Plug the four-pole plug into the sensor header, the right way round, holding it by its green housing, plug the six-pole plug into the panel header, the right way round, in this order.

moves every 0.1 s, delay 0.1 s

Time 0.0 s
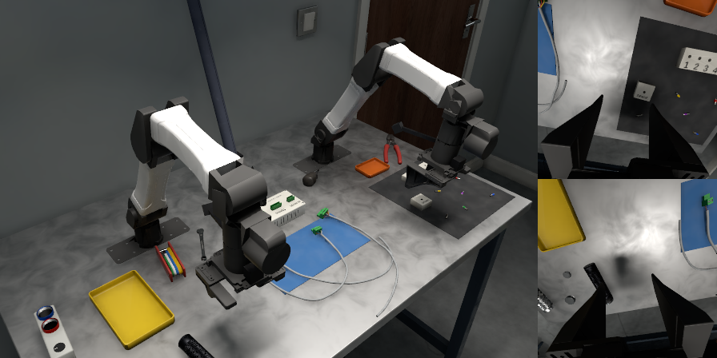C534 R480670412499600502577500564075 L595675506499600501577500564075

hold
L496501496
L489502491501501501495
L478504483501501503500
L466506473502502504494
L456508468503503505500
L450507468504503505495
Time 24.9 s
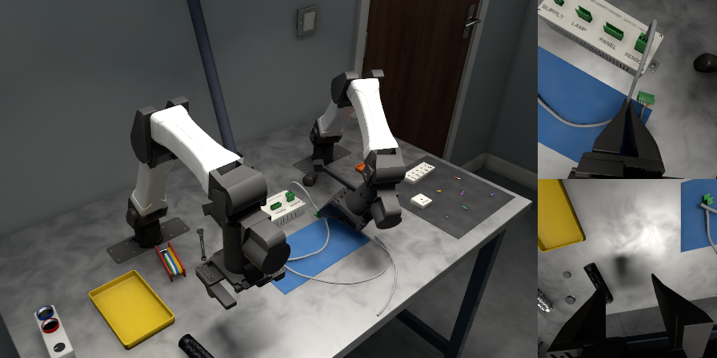C534 R480670412499600502577500564075 L527690491457588521553506584005

L486498487
hold
hold
hold
hold
L498498500
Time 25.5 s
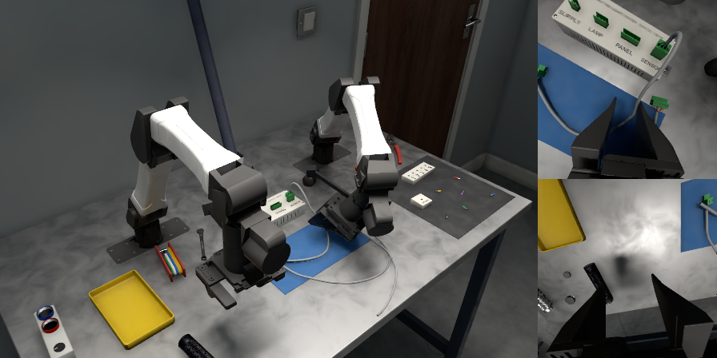C534 R480670412499600502577500564075 L524690487457587522553505584035

L499491498499500502500
L500484496496500502500
L502479496494500502500
L504475496492500502500
L506473495491500502500
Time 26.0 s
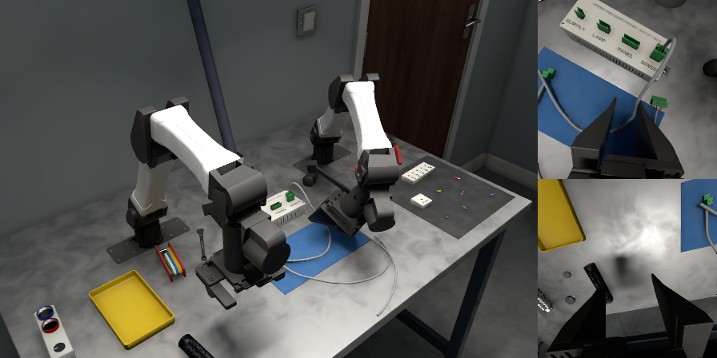C534 R480670412499600502577500564075 L525686486456588519553509584035

L506474494492500502500
L504481496494500502500
hold
hold
hold
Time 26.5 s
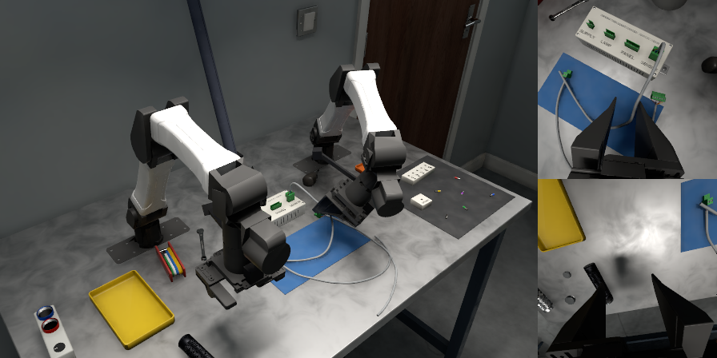C534 R480670412499600502577500564075 L527679484454588511553517583035

L503488500497500501500
L506480502494500501500
L513472509491500501500
L518471519490501500500
L523478530493502499500
L523491536497502498500
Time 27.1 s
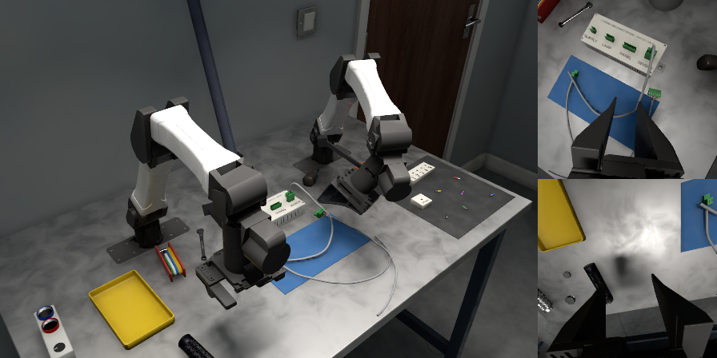C534 R480670412499600502577500564075 L531672487454589504554524581035

L517511534503502497500
L508527528509501497500
L498538517513501498500
L494541510515500498512
L492538505514500499500
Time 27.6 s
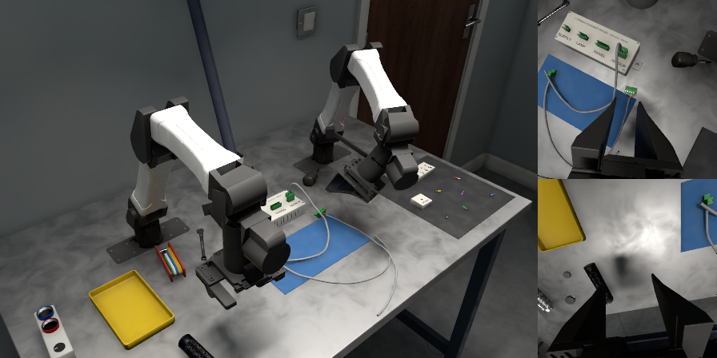C534 R481670412499600502577500564075 L536677499457590510556518581035

L492531503512500499500
L495520502
L497511501
hold
hold
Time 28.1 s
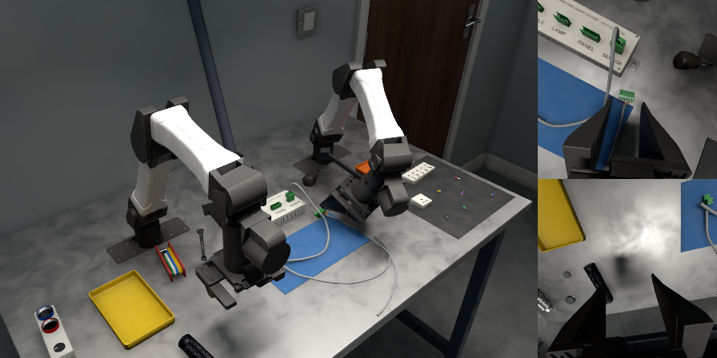C534 R480670412499600502577500564075 L533688500458588522556506583047

hold
L499507501502501499500
L498512501502502499500
L497515501502503499500
L496515500502503499500
L497514500
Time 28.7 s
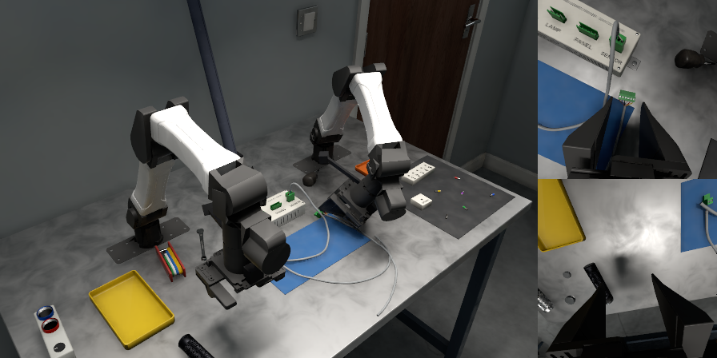C534 R480670412499600502577500564075 L533690500459588525558504582047

L497514500501502499500
L498512501501502499500
L498510501
hold
L499504501501501500500
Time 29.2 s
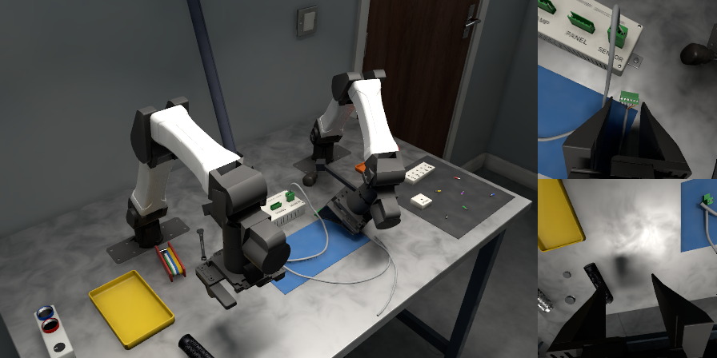C534 R480670412499600502577500564075 L531695500460588527560503580047

hold
hold
hold
L501505502500501499500
L501507504
L501508505500501499500
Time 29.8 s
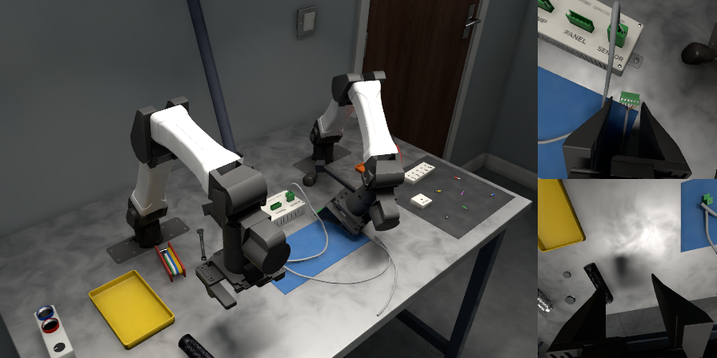C534 R480670412499600502577500564075 L532696500461588527560503580047

L501507504
hold
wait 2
L501504502499500499460
L501504502499500499460
L501504503500501499465
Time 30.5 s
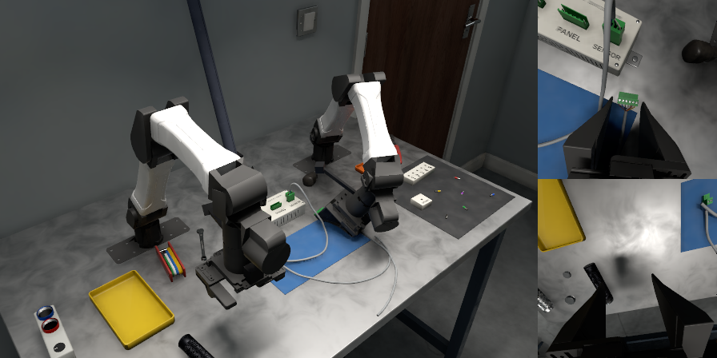C534 R480670412499600502577500564075 L532697501461588526560503580036

hold
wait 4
L502496501499502496500
L503487499496503494500
L505471496492504490500
L506457493487504488500
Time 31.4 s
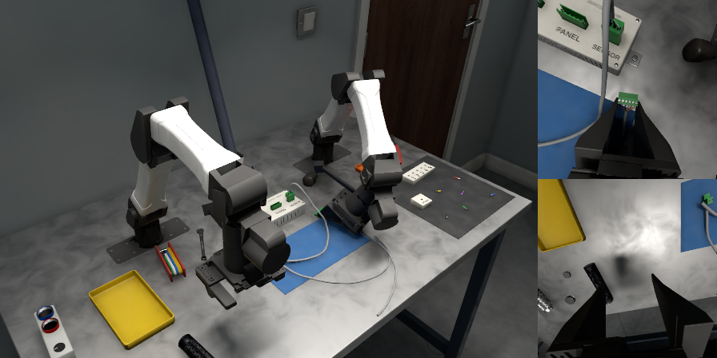C534 R480670412499600502577500564075 L532696501463590525561503579030

L505446492484504486500
L504443493483504485500
L499444494483504485500
L493447492483503484500
L477456484484503486500
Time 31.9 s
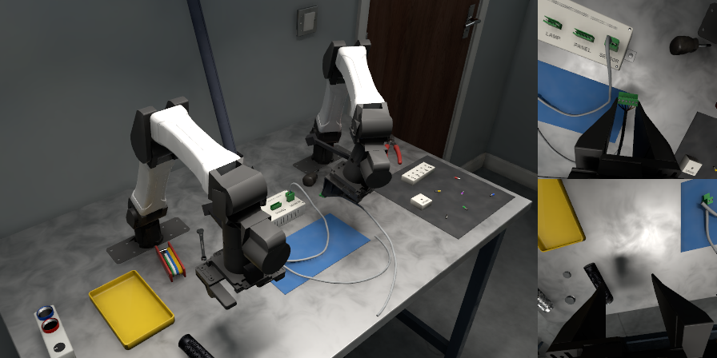C534 R480670412499600502577500564075 L534676498484598508567505574030

L462467476486502487500
L449479471488502490500
L443487472488502491500
L442501483488503490500
L446513498487504488500
